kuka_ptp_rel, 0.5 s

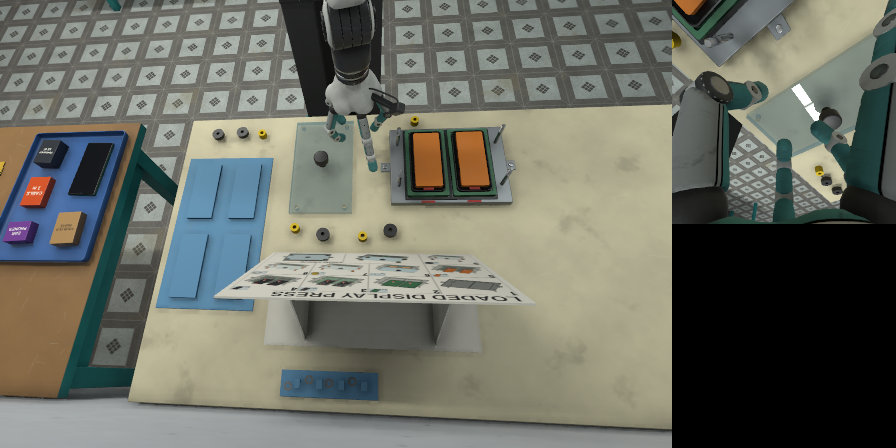R joints -12 24 132 1 24 101, 433 80 109, 0 0 -100, 1 -100 0, 59, tips 0 -38 146, 109 -35 133, 22 30 146, -22 30 146, -111 -36 131. Torso joints 780. Base. Camera 928 114 739, -39 -10 -92, -3 99 -10

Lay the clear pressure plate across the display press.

PTP_REL {A1 10.56, A2 5.38, A3 -3.81, A4 -0.17, A5 -1.58, A6 -10.41}
GRIP(59.4)
